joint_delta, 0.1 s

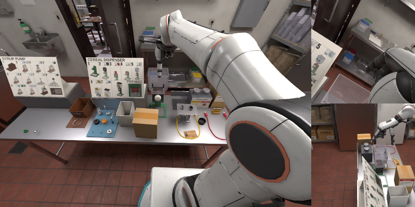R joints -15 -2 95 -23 48 8, 656 157 439, 16 8 -98, 99 1 16, 100, tips 21 -16 175, 22 148 176, 9 62 106, -14 58 94, -31 55 84. Torso joints 471. Base. Camera 21 160 778, 68 2 -73, 3 -100 0

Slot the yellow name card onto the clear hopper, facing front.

R507504499496487497491t500511502i499489502m500500500r500500500l501500500 B500500500
